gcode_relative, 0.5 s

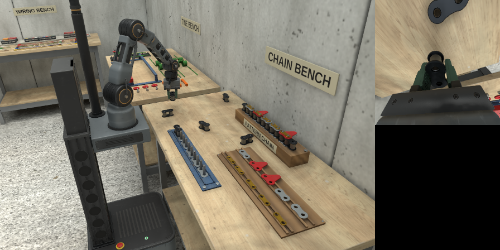R 387 188 86, 0 0 -100, -96 27 0, 33. Base. Camera -35 -1404 770, 27 84 -47, 95 -32 -4

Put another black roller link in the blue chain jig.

G91 G1 X-14.5 Y-108.5 Z11.1 A0.1 B0.1 C4.3 S21.5
